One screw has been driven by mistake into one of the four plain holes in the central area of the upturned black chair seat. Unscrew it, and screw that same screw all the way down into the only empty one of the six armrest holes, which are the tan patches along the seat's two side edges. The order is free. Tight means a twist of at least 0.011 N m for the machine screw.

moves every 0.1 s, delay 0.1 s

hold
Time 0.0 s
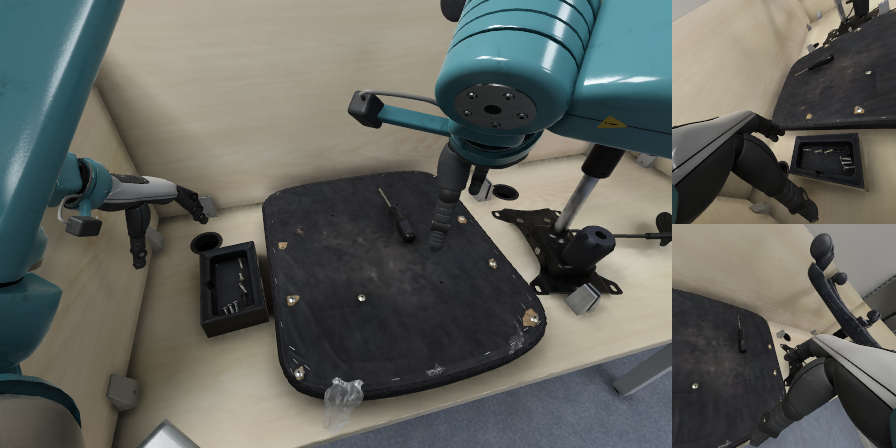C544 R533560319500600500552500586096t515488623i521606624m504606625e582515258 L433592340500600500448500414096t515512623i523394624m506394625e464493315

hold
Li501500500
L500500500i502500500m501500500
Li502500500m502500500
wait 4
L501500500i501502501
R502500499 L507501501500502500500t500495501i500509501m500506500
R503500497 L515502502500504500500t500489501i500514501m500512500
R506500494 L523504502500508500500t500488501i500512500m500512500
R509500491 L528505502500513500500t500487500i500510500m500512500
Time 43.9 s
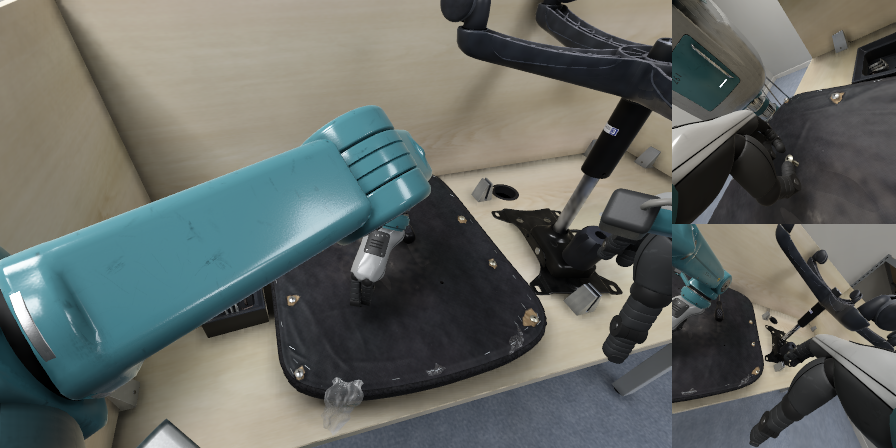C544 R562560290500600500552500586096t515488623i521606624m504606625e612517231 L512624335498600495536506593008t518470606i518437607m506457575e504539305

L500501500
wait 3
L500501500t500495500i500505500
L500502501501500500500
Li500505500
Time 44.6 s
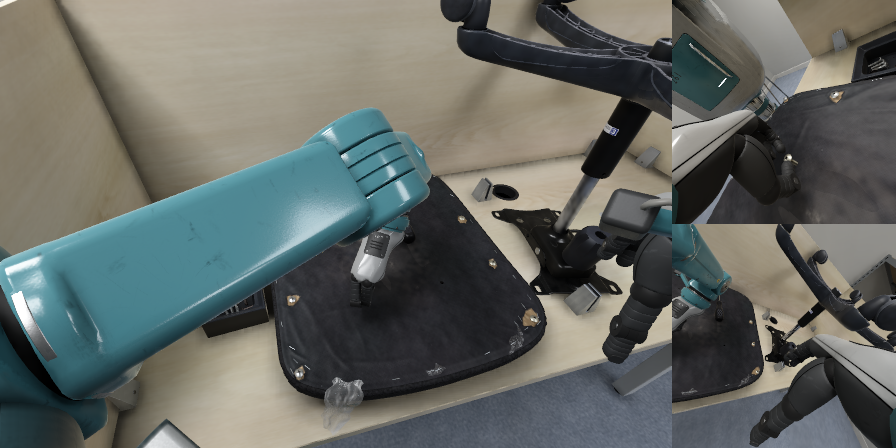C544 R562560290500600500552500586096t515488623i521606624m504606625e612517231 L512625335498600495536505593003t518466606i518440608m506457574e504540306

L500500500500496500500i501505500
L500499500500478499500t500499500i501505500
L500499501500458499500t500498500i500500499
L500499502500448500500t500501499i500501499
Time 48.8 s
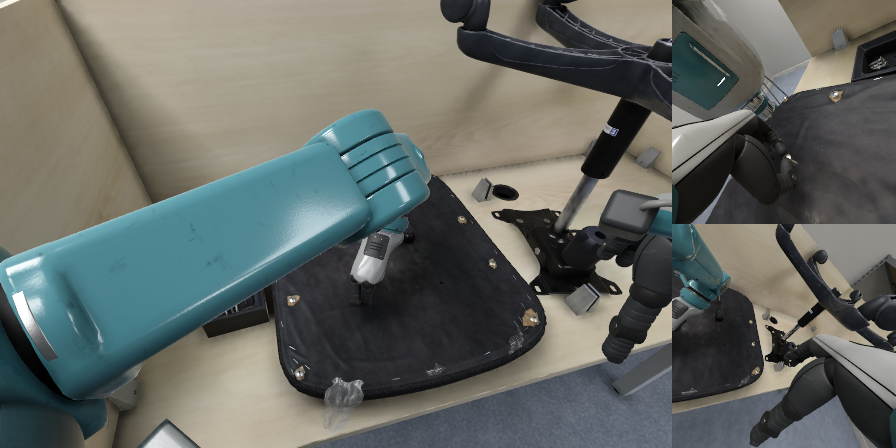C544 R562560290500600500552500586096t515488623i521606624m504606625e612517231 L512625335498600495531505595000t518465606i519443608m507457570e503539307

L500499502500448500500m500500497
L500499502500445500500m500500497
L499498502500445500500
L499498502500445499500m500500497
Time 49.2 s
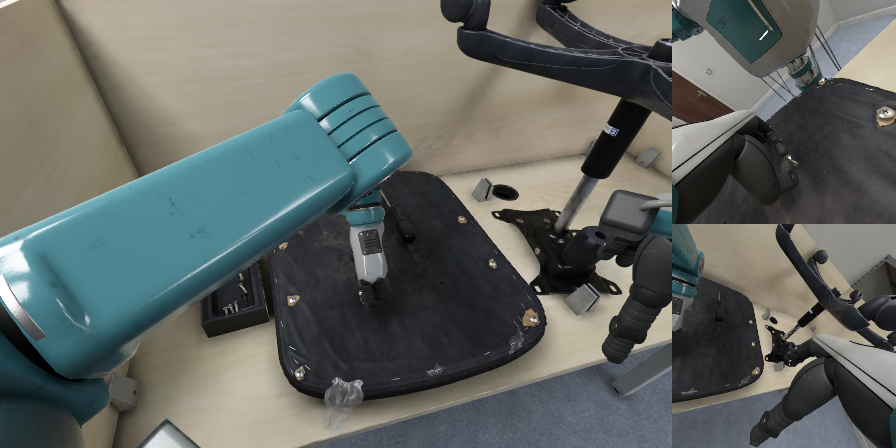C544 R562560290500600500552500586096t515488623i521606624m504606625e612517231 L512625335502600495457505590000t518466606i519444608m507457566e499530310

L498497502500445500500e505480491
L498497502500449500500e510485486
L498497501500468500500m500499498
L498497501500488500500
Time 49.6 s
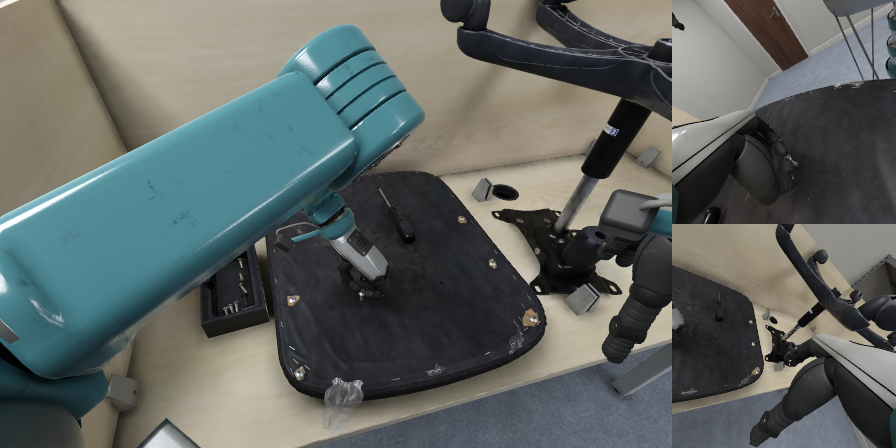C544 R562560290500600500552500586096t515488623i521606624m504606625e612517231 L512625336505600498407505537000t518466607i519444609m507457564e502525306

hold
hold
hold
L498499500t500498498i500503498
L499500500t500500499i500501500
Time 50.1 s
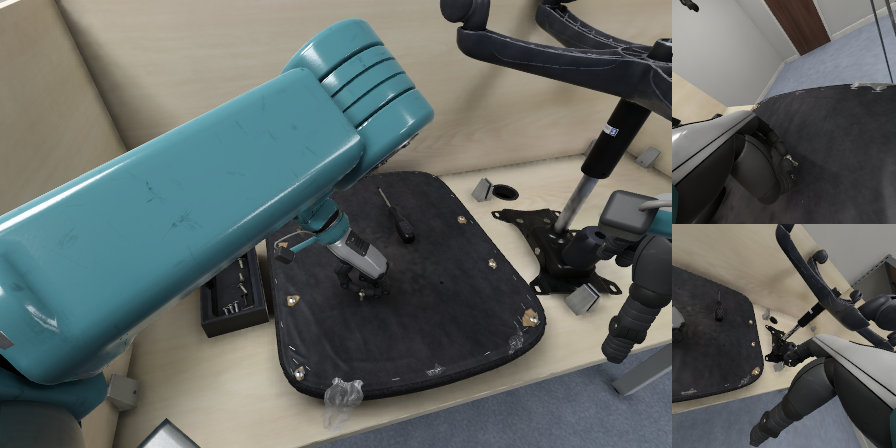C544 R562560290500600500552500586096t515488623i521606624m504606625e612517231 L512625336505600498406506533001t518465607i519444609m507456563e502525306

L499501500t500501500i500499500
L499501500500504500500t500502500i500498500
L499501500500522500500t500503500i500497500e496507506
L501501499500542500500t500504500i500497500e493512510
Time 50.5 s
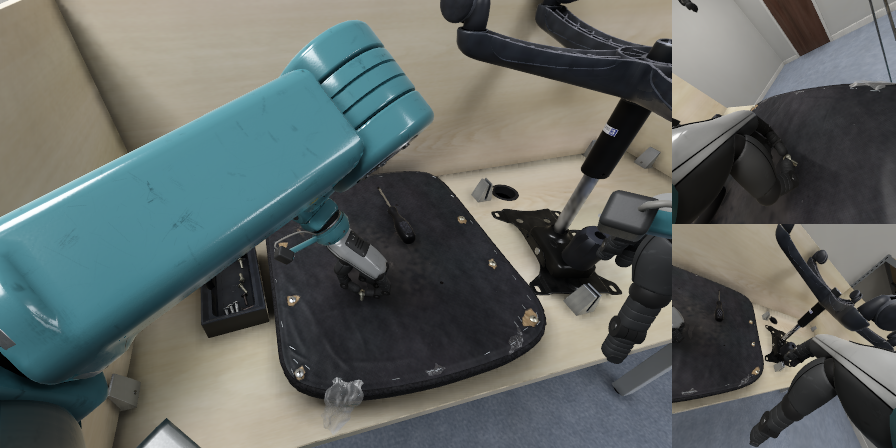C544 R562560290500600500552500586096t515488623i521606624m504606625e612517231 L512625336505600498408505538003t518467606i519442609m507456563e501526307

L501500499500553500500t500504500i499494499m500501504e494516509
L501500499500555500500t500501500m500502507
L500500499500554501500m500502507e501520501
L500501499500554501500i500499500m500500506
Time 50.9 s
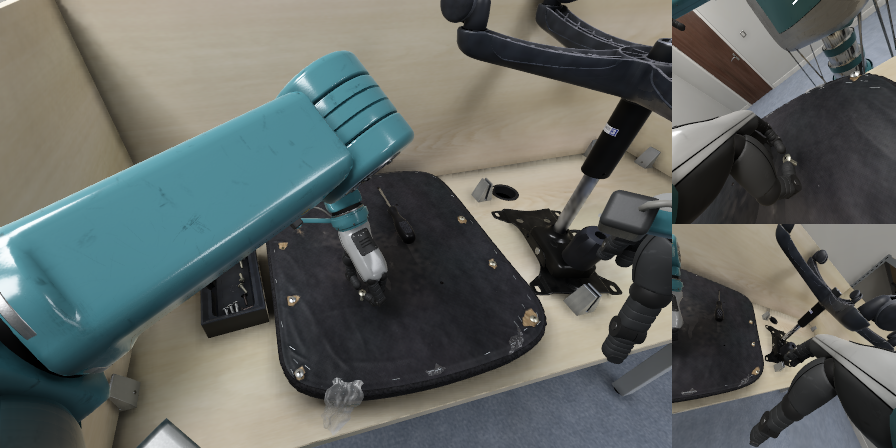C544 R562560290500600500552500586096t515488623i521606624m504606625e612517231 L512625335503600495460505591008t518470606i518436608m507457568e500534310

L500500500501554500500m500499505e508517493
L500500498500550500500i500501500
L500499499500531501500
L500500500500511501500t500497500i500503500
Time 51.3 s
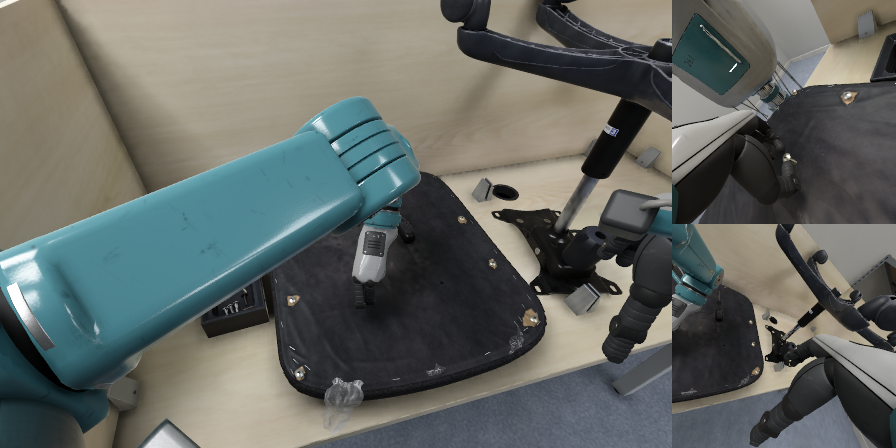C544 R562560290500600500552500586096t515488623i521606624m504606625e612517231 L512625335499600495532505594008t518469606i518436608m507457573e504540306

Lt500495500i501505500
hold
Li501505500
Li500505500
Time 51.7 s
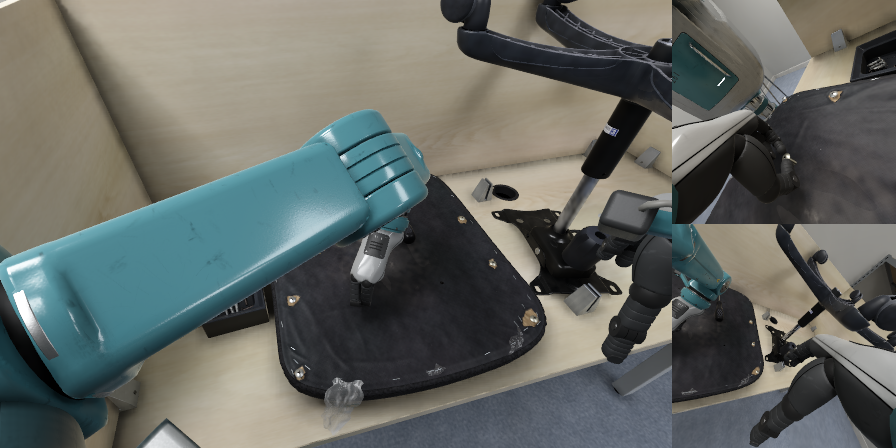C544 R562560290500600500552500586096t515488623i521606624m504606625e612517231 L512625335498600495536505593001t518465606i519441608m507457574e504540306

Lt500502500i500505500
L500501500t500501499i500502499
Lt500499498i501503497m500500498
Lm500500497
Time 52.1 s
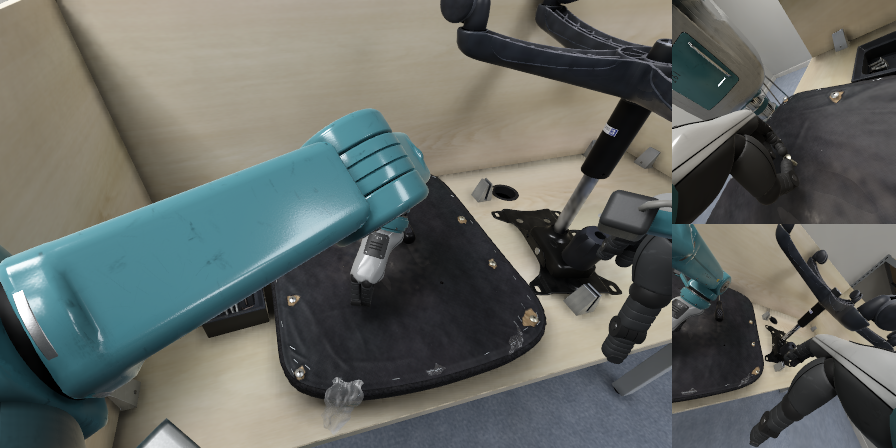C544 R562560290500600500552500586096t515488623i521606624m504606625e612517231 L512625335498600495536505593001t518466606i518443608m507457574e504540306

Lt501497499i501504498m500500497
L500499501500497500500m500500497
L500499501500478500500m500500497
L500499502500458499500t500498499m500500497
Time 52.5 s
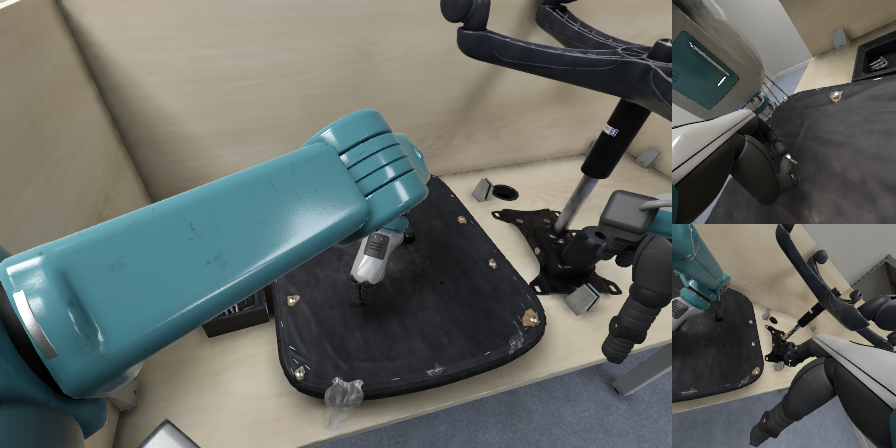C544 R562560290500600500552500586096t515488623i521606624m504606625e612517231 L512625335498600495531505595000t518465606i519443608m507457570e503539307

L500499502500448499500
L499498502500445500500
L499498502500445500500
L499497502500445500500e501480497
